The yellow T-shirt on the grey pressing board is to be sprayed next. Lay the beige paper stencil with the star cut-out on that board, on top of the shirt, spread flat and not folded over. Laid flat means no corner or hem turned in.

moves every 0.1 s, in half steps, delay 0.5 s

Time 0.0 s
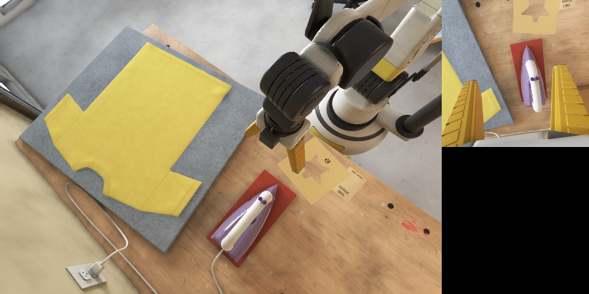C569 R519641301500600500574500433111e608576368

hold
R514502503
R536504506500502500500
R562512510500504500500
R579524511500506500500
R585540511500508500500
R585554513500510498500
R579566513500510498500
R573576513500510498500
R566582510500510498500
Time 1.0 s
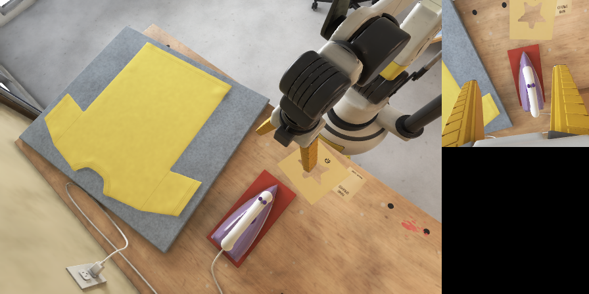C569 R530644302499600500572500431111e615577374

R556588507500510498500
R548592507498508498500
R542596507498508498500
R536596506500508498500
R528594504500508498500
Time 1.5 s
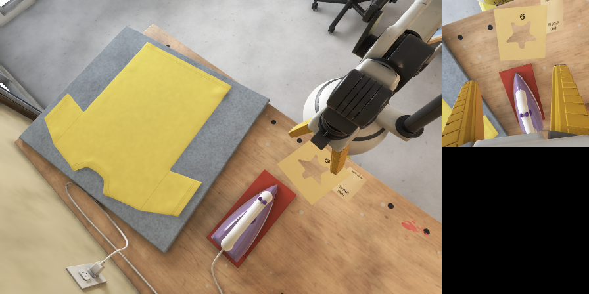C569 R550662305499600500566501425111e624581387

R520584503500508498500
R514566503
R506540500
R502518500
hold
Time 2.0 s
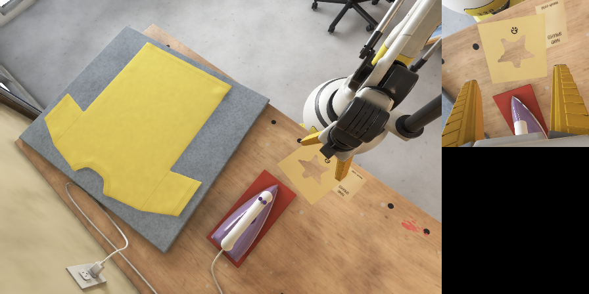C569 R561687306499600500560501420111e621580387

R500498500500502500500
hold
R500500500
hold
R500518502
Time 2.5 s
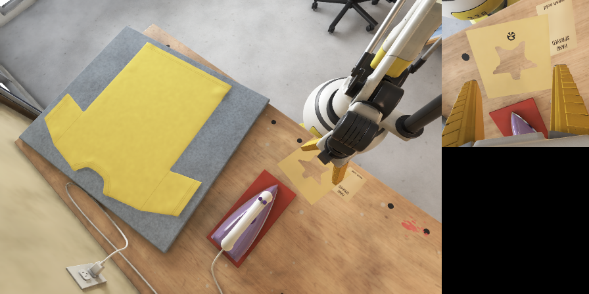C569 R563697307500600500558500419111e617578382

R500548506
R500570506
R500578506
R500570506
R500554504
R502538502
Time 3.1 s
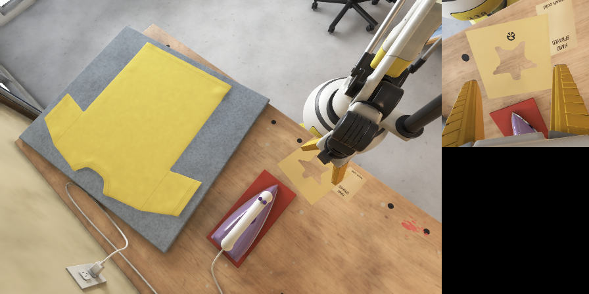C569 R563700307500600500557500418111e614578379

R500524500
R500512500
R500504500
R500506498500498500500
hold
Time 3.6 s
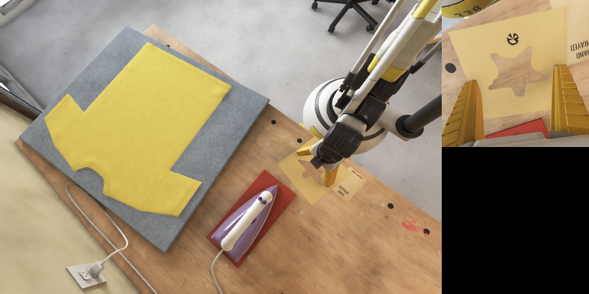C569 R563717309500600500557500418111e602577361

hold
R500504500500500500490
R500506500
R500506500500500500490
hold
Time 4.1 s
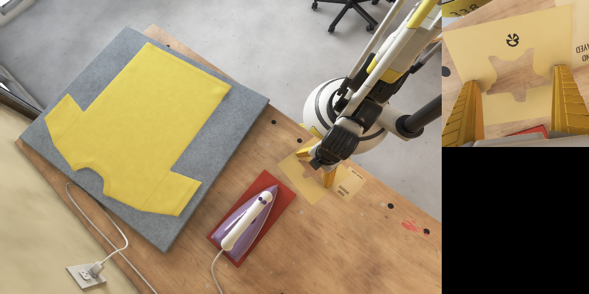C569 R563719309500600500558500418111e600577359

R500504500500500500490
R500506500500500500490
R500506500500500500490
R500506500500500500490
R498506498500500500490
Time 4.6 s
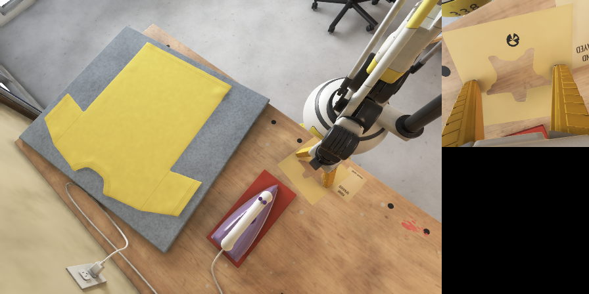C569 R563719309500600500558500418105e601577360

R498506498500500500490
R500506500500500500490
R500506500500500500490
R500504500500500500490
R500500500500500500490
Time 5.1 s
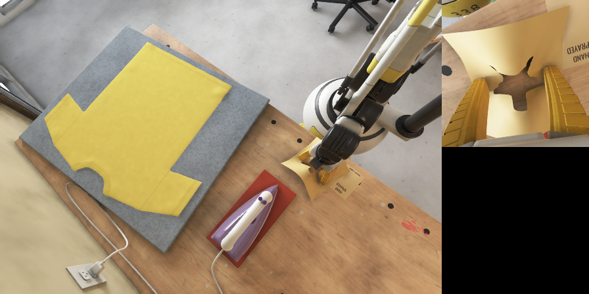C569 R563718309500600500558500418085e601577361

R500498500500500500490
R500492500500500500490
R500486500500500500490
R500476500500500500492
R500468500
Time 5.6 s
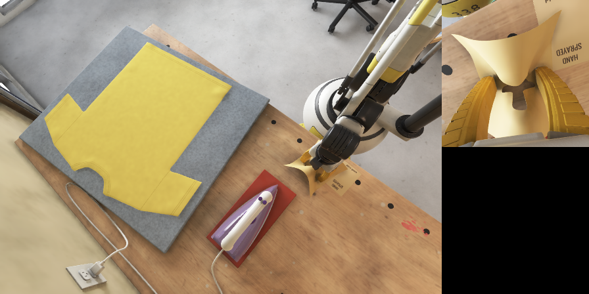C569 R563718308500600500558500418061e602577362

R500456500
R500444500
R500432500
R500426500
R500430500
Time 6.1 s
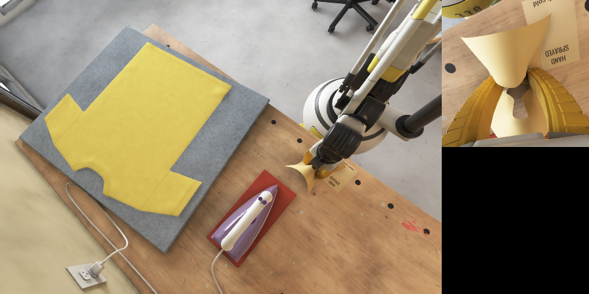C569 R563714308500600500558500418043e606576368

R500436500
R500460500
hold
hold
hold
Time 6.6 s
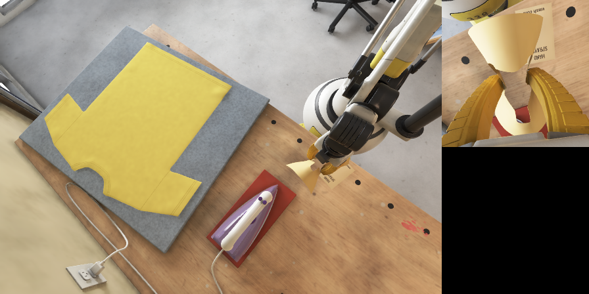C569 R563697309500600500558500418043e619579384

R498498502
R485486511
R469474522
R449470539
R433474548500498500500
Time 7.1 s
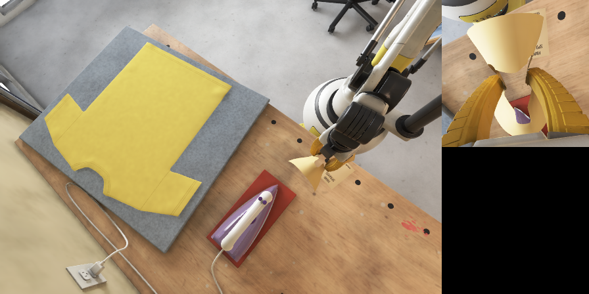C569 R563690309500600500558500418043e621580388

R418478557500494502500
R408482560502494502500
R406490562502494502500
R402494560504492502500
R402498558504492504500
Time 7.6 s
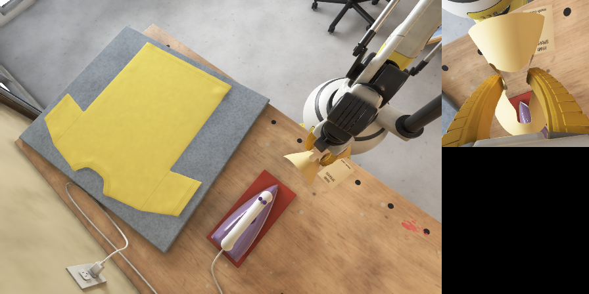C569 R555685314501600500558499419043e627581386

R400500558504492504500
R398500556502492502500
R399500552502492502500
R395500550504492502500
R395500548504492502500
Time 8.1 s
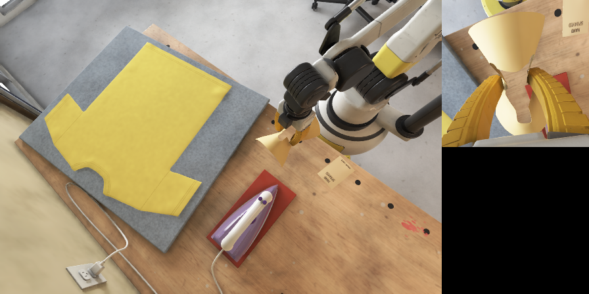C569 R531682330501600499563498422043e622578373

R393500545502492502500
R393502543502492502500
R393502541502490504500
R393502537502490504500
R394500535502492502500
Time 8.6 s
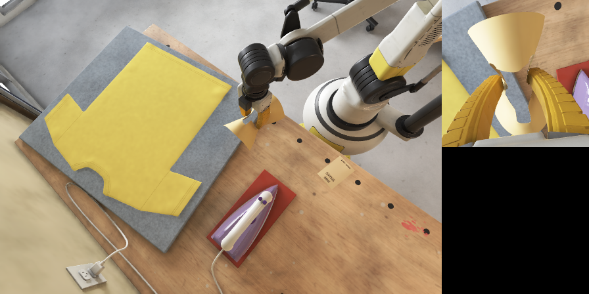C569 R505682344501600499568499427043e601576365

R390500535502492502500
R390502531502492502500
R388500529502492502500
R388500525500492502500
R388502525500492504500
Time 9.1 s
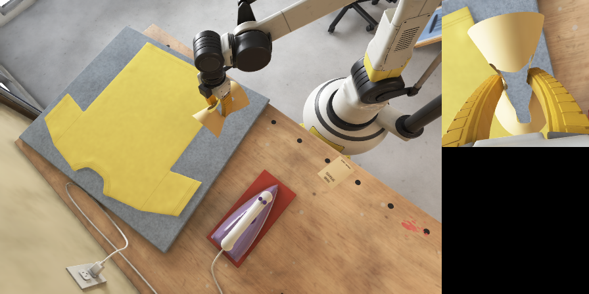C569 R477682356501600499574499433043e577581364

R386506523500494504500
R389512519502494502500
R389524517502494502500
R395538514
R405556510500498504500
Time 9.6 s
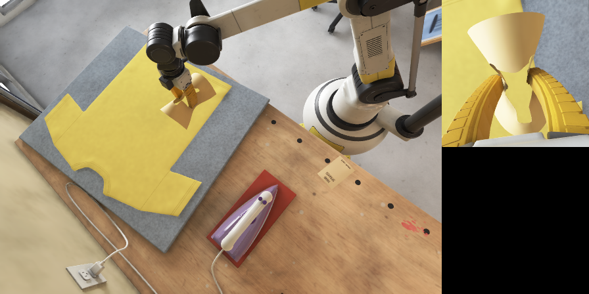C569 R449682364501600499579499438043e553592366

R419572507
R442578504
R462574502
R480560501
R490544499
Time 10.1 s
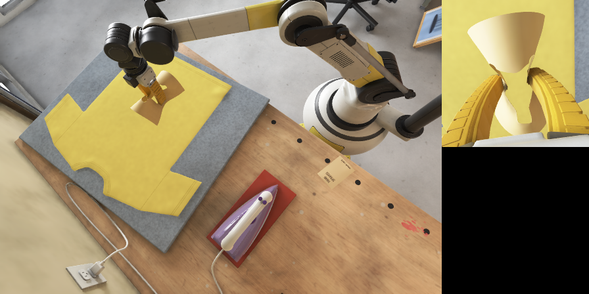C569 R421687369501600500581499442043e529616367

R496522500
hold
R500500500
hold
R500502500500500500519
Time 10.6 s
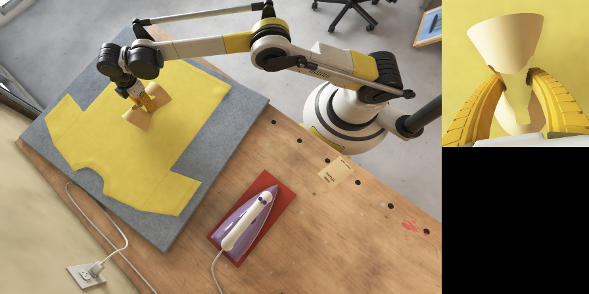C569 R409705371500600500582500442043e520631368

R500506500
R500512500500500500537
R500514500
R500514500500500500540
R500514500500500500531
R500512500500500500525
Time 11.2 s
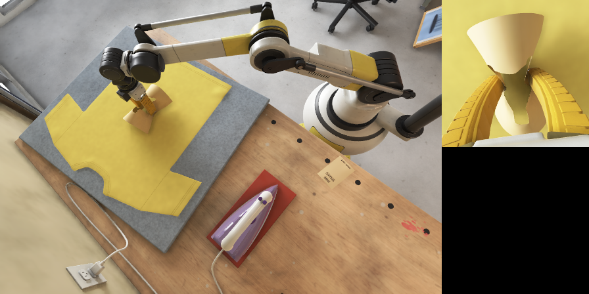C569 R409707371500600500582500442043e520631368

R500508500
R500504500
hold
R500498500
R500488500
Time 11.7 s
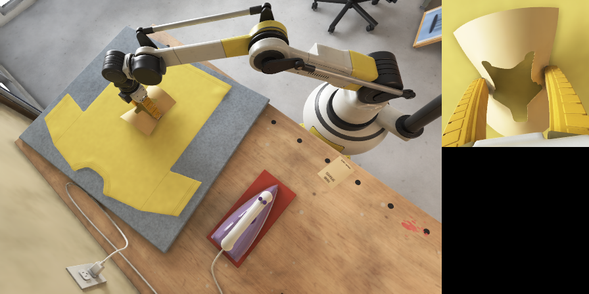C569 R409711371500600500582500442102e520632368

R500474500
R500456500
R502438498
R510422499
R518408499
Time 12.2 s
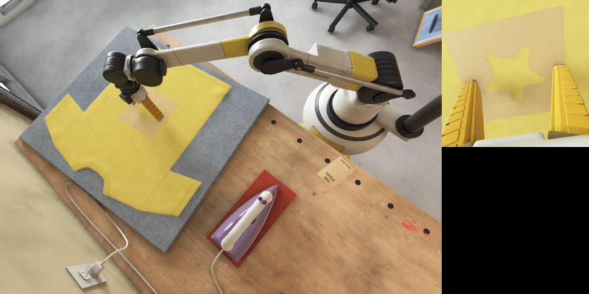C569 R409711371500600500582500442111e520632368

R530402502
R540406502
R540420500
R534440500
R520468499
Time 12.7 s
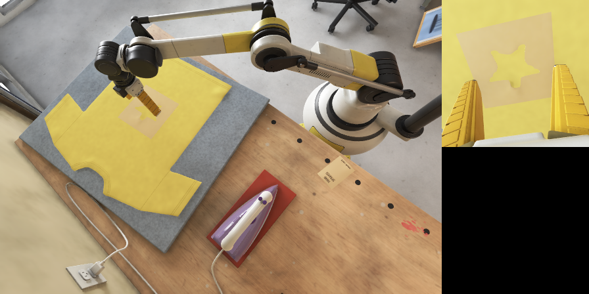C569 R410696371500600500582500442111e523626368

R510488501
hold
hold
R522502495
R549502489500502500500
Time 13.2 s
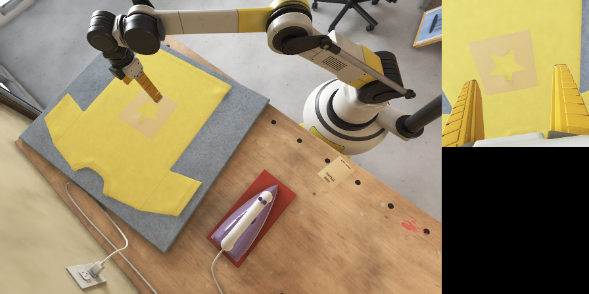C569 R419675371499600500582500442111e531612368

R577500483500504500500
R594500478500504498500
R602500476500504498500
R604500474500506498500
R608502473500506498500
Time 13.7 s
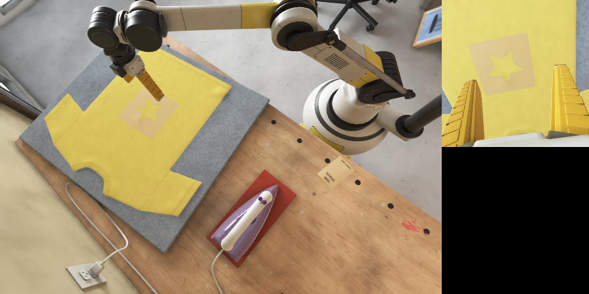C569 R423675370500600500582500442111e536606367

R608502471500506498500
R606502469500506498500
R606502467498506498500
R604502466498506496500
R604502466500506496500
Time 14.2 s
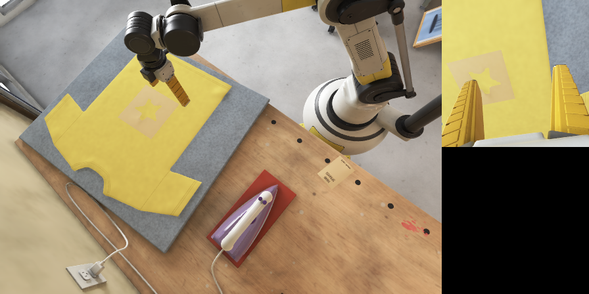C569 R448675364499600500579501438111e560588365

R606502465500508498500
R605500462500508498485
R605502462498506498500
R601502462498506498470
R603502460498506498500
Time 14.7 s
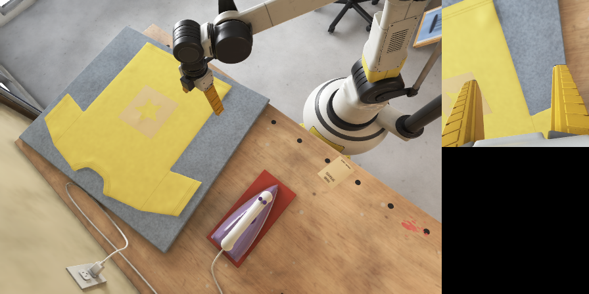C569 R476676355499600500575501434111e584579364

R601502458500506498481
R599502458500508496500
R599502456498508496484
R603502454498506498500
R603500454498506498484
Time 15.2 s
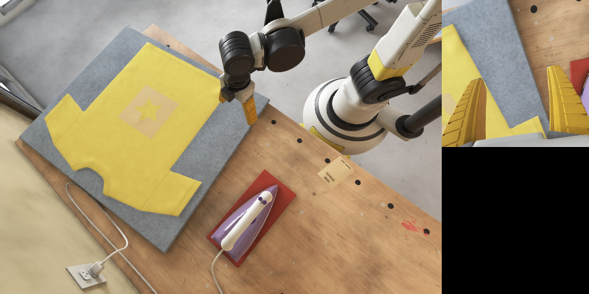C569 R504677345499600500571501429081e608576367

R599500454498506498500
R599502450498506498483
R599506450498506498500
R595510450498506496500
R593520450498506496500
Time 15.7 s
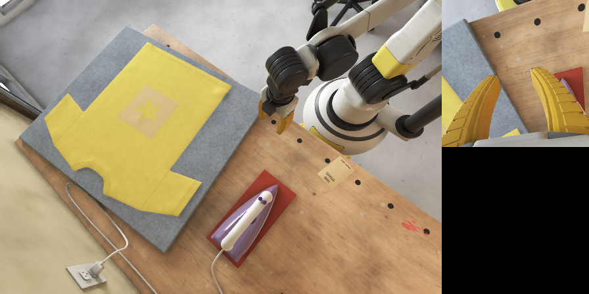C569 R530677333499600501566502425048e628580377

R591530450496506498500
R589544451496506498500
R581554455
R569566458498502496500
R558572466
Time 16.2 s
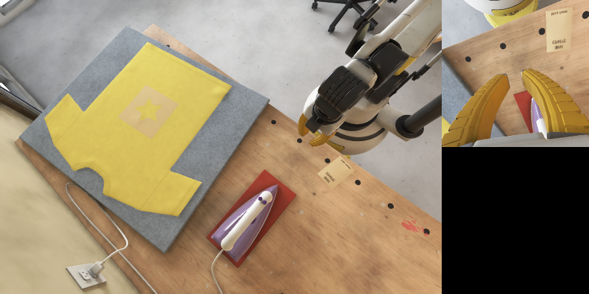C569 R556679320499600501562502422023e633585395

R542566475
R527552482
R515530489
R504510494
hold
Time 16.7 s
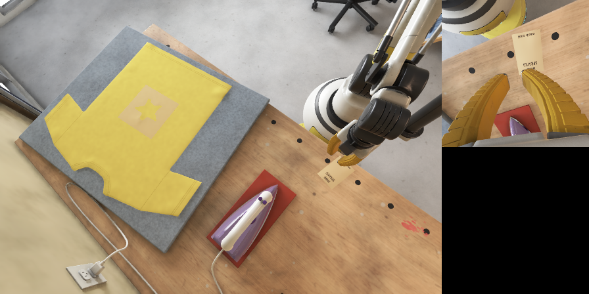C569 R577694309498600501559502419023e618582396

hold
hold
hold
R500524500
R500548500
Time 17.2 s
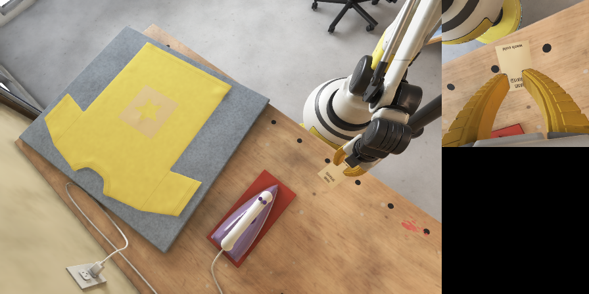C569 R582703306499600500559501419023e613579388

R500556498
R500550500
R500538500
R500526500
R500518500
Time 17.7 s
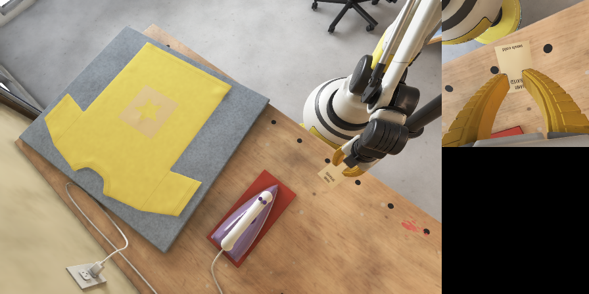C569 R582708306500600500559500419023e611578382

R500514500
hold
hold
R504506494
R509504489500496500500
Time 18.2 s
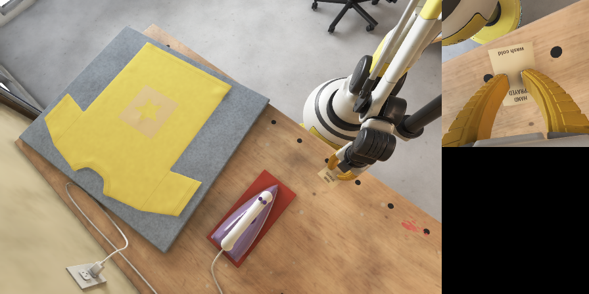C569 R582718306500600500559500419023e605576367

R515504481500492500500
R520506475500492500500
R524506471500492498500
R524504469498490498500
R522504471498490500500
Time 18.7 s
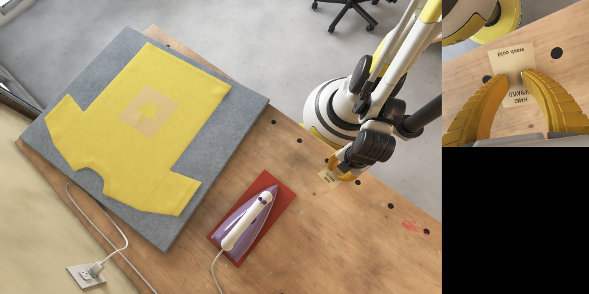C569 R583718305500600500560500420023e605576365

R520506475498490500500
R515506479500492498500
R513504485
hold
R504506494498498500500
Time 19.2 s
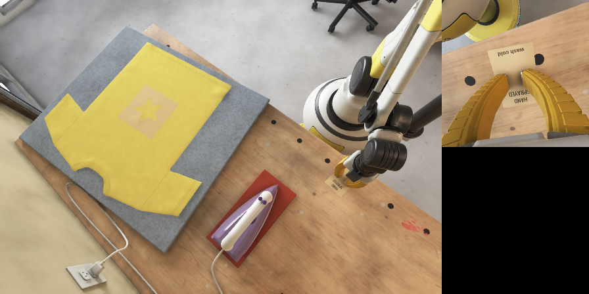C569 R588718298499600500566501425023e604576361

hold
R500504498
hold
hold
R500492498
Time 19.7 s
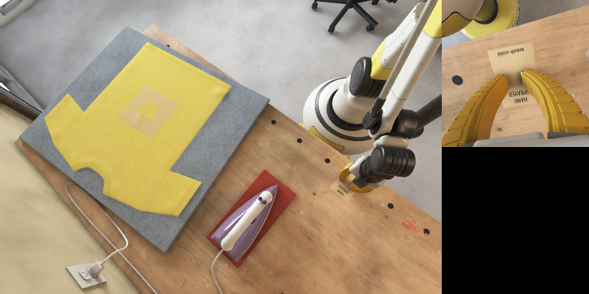C569 R591718295500600500569501428023e604577359

R500478498500500500527
R500454500
R500432500500500500540
R500412502500500500540
R500404500498500500540
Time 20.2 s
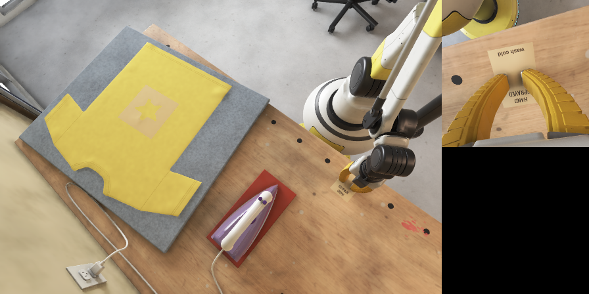C569 R591717295500600500569500428023e604577360

R500404500498500500540
R500408500500500500540
R500428500500500500540
R500448500500500500540
R500472500500500500533
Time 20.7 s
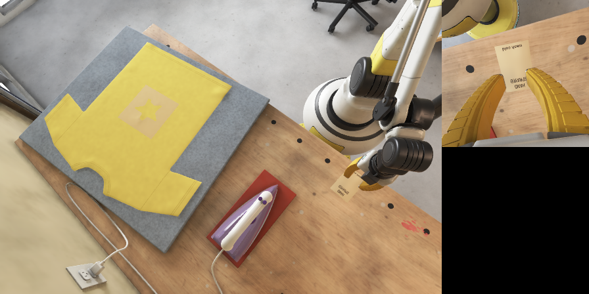C569 R591699295500600500569500428061e609578384

hold
hold
hold
hold
hold
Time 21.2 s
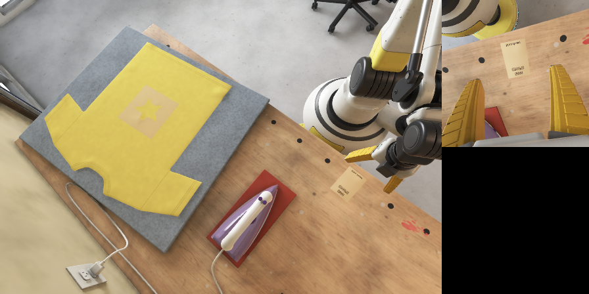C569 R591682295500600500569500428111e611582396

hold
hold
hold
hold
hold
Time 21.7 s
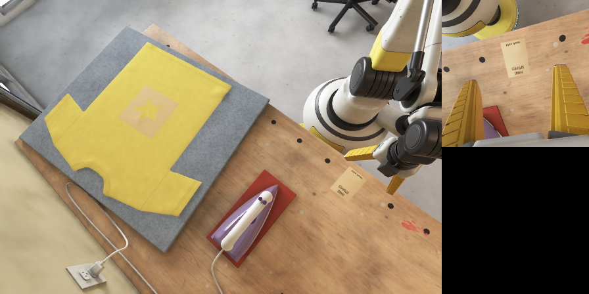C569 R591682295500600500569500428111e611582396

hold
hold
hold
hold
hold
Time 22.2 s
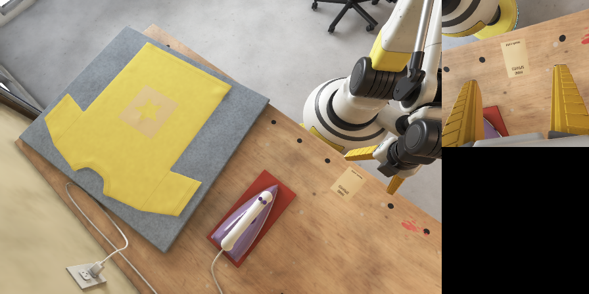C569 R591682295500600500569500428111e611582396

done
